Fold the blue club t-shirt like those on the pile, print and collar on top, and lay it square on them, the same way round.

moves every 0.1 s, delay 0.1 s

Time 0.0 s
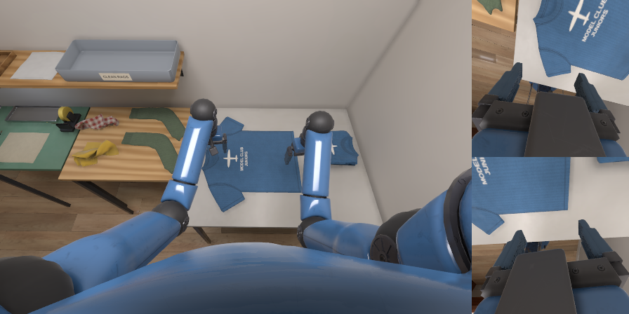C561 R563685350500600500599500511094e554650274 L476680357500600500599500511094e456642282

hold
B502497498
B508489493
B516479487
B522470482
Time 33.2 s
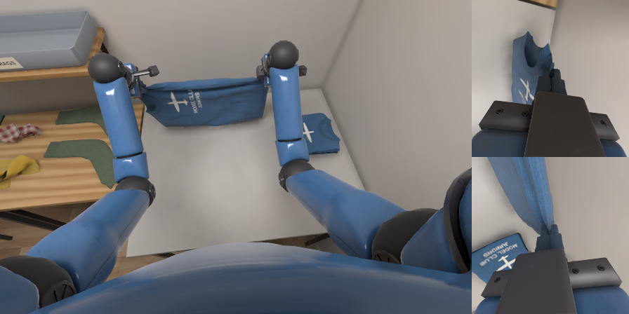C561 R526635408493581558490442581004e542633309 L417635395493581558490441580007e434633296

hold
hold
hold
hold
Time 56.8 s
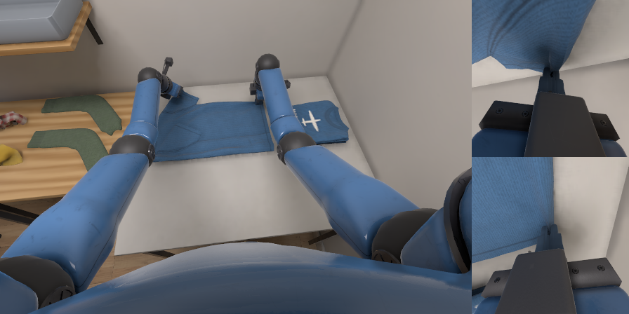C561 R524672415497597524488475596004e540620322 L438669428518579558412486545003e437613315

R500492498506500500500 L501478491502500500500
R500492496506500501500 L502476488503500501500
R501492495506500501500 L502475483503500501500
R501492494507501501500 L503475479503500500500
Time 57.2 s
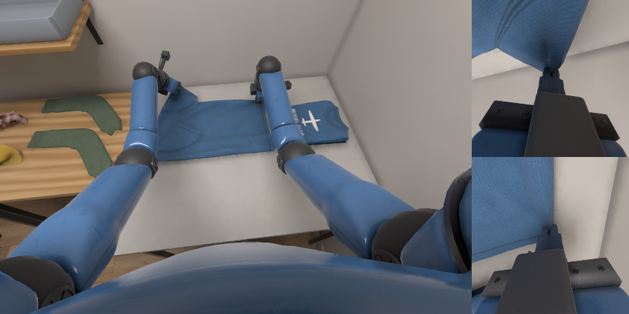C561 R524669414496595532489468594003e541625317 L438659424517577561412484545003e437621309

R501492492507500501500 L503477474503500500500
R501492491507500501500 L504479470503500500500
R501493490508500501500 L504482466503500500500
R501494489508500501500 L505485463502501501500
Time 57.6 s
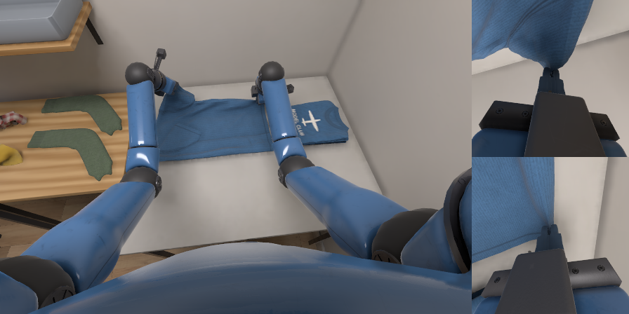C561 R525665411495591542490458590003e542632310 L440649413517574565412482544003e438630300

R502495488508500501500 L505488460503501501500
R502496488508500501500 L505492459503500500500
R501498488508500501500 L505498458503500500500
R501499488508500501500 L505502458503500501500
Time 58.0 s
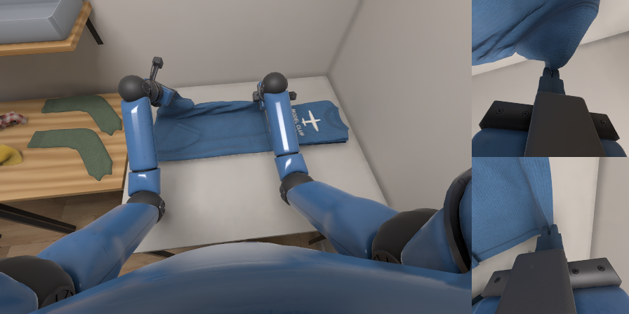C561 R525663405494585553490447584003e543639300 L442643396516571568412479543003e440640286

R502501488508500500500 L505506459503500501500
R502501489508500500500 L505510462503500500500
R501502490507500501500 L504514465503500500500
R501504491507500501500 L503517469503500500500
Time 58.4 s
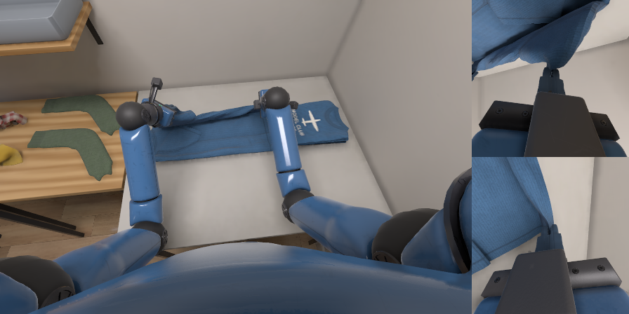C561 R526663400493578562491437577003e545644290 L444645378516568572412476542003e442648269

R501505492507500501500 L503519473
R500505493507500501500 L503520477502500501500
R500505495507500501500 L503521482503500501500
R501505496507500501500 L502521486503500500500
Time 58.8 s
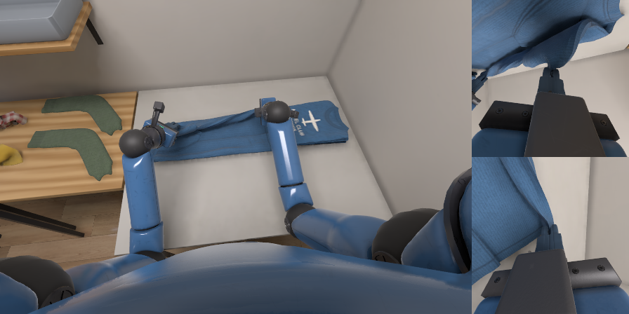C561 R526665397492571570492430570003e546648281 L446653366515565574412474541003e444652252

R501504497506500501500 L501520490502500500500
R500504498505500501500 L500519493502500501500
R500504499504500500500 L500517496502500501500
R500504499504500500500 L500515498
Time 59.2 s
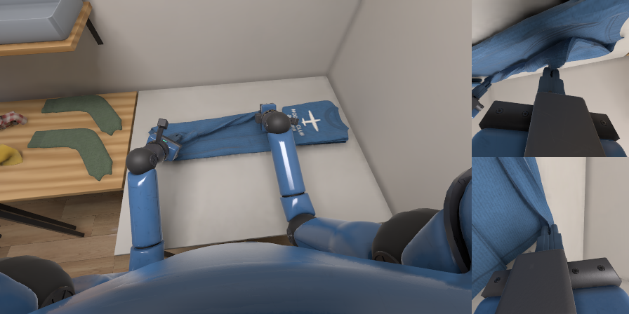C561 R527667395491564576493423564003e548650275 L446662361515562577412472540003e445653241

L500508499501500500500
hold
L500500500
R500500500
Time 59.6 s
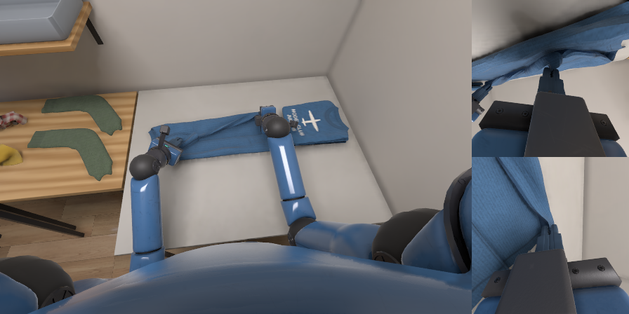C561 R527668395491562578493421561003e548650273 L446666360515561578413472539003e445653238

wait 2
L500495505
L499490510499500500500
L498486514
L497482518499500500500
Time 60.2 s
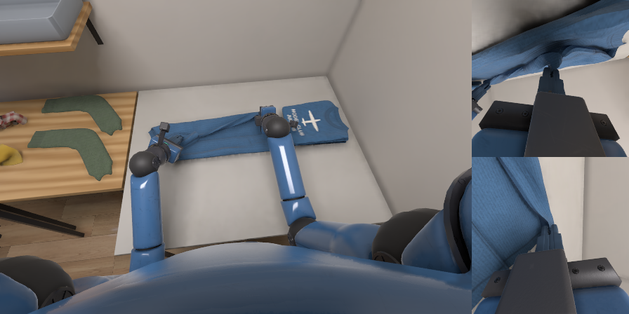C561 R527668395491562578493421561003e548650273 L446664363515562577413472539003e445653242

L497478522498500500500
L497476526498500500500
L497480530498500500500
L496484532
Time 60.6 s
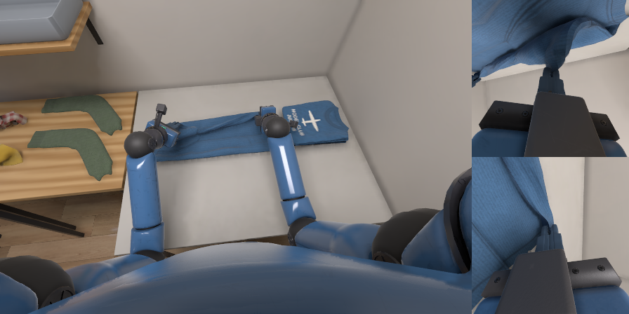C561 R527668395491562578493421561003e548650273 L445655372515564576412473540003e443651256

L496485533499500500500
L496485533498500500500
L496485533
L496487531499500500500
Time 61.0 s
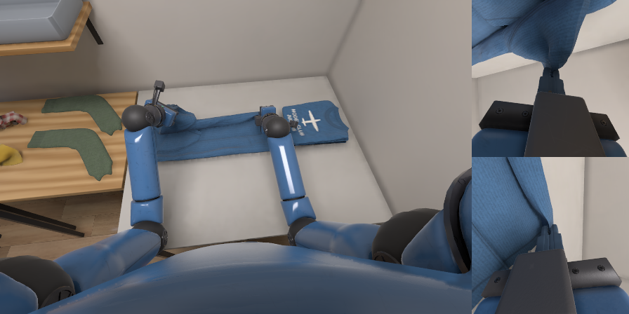C561 R527668395491562578493421561003e548650273 L443649387516566574412475541003e442647273

L497496525
L498504518
L498506512
L499504508
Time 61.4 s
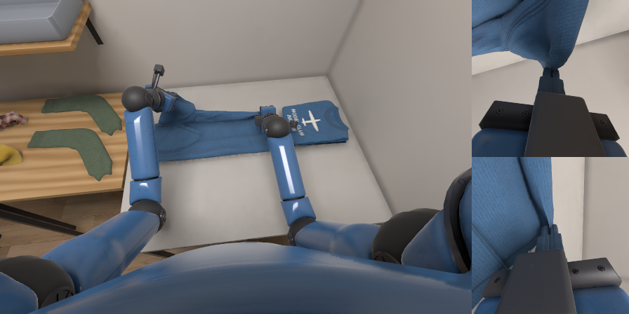C561 R527668395491562578493421561003e548650273 L442647398516567573412475542003e440642283

L500502499501500500500
L501500490502500500500
L502498483502500500500
L503499478503500501500
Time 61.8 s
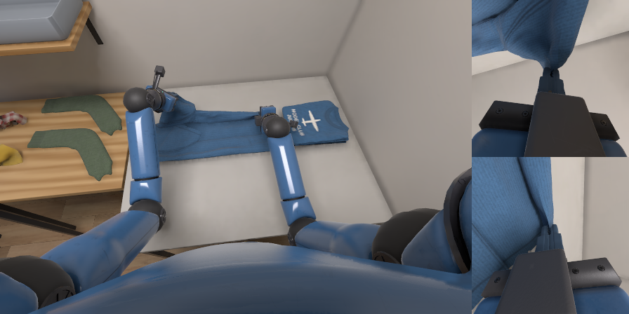C561 R527668395491562578493421561003e548650273 L442648398516566574412475541003e440642282

R500500499 L503508475503500501500
L503517474503500500500
R501500498501500500500 L503520475503500500500
R501500498 L503520476
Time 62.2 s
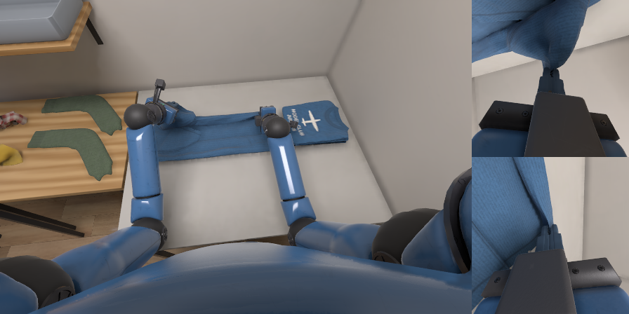C561 R527668395491562578493421561003e548650273 L443652388515563577412473540003e442648270

R500500498501500500500 L503518478502500501500
R500500498502500500500 L502516480502500501500
R500501498 L502515482502500500500
R500501498 L502513484502500500500
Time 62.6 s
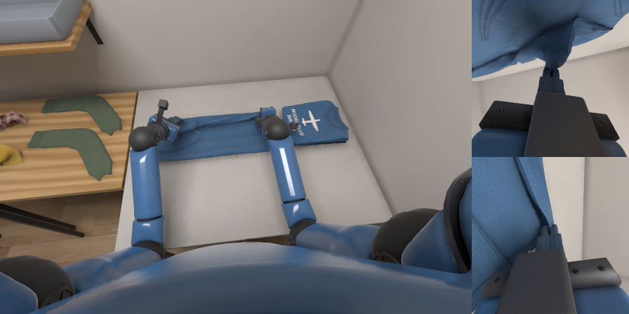C561 R527669394491560579493420560003e548651271 L444660378515560578413471539003e443651257

R500500498501500501500 L502512485502500500500
R501500498 L502511487
R501501498501500500500 L501509489501500500500
L501506491
